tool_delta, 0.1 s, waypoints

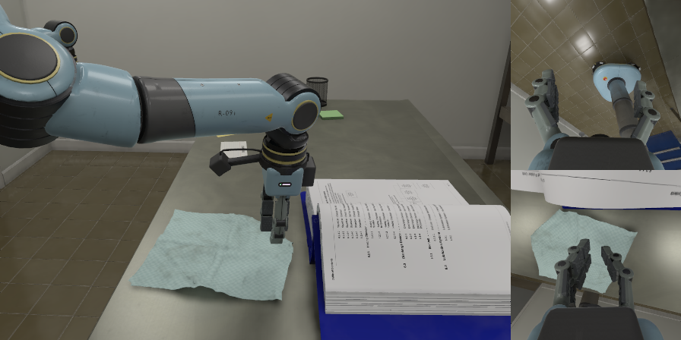R 31 391 638, -6 98 19, 8 19 -98, 18. L -515 386 1249, 0 100 0, 76 0 -65, 104. Camera 478, 0 40 92, 100 0 0

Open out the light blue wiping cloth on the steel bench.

R500458504494504535500 L500500500
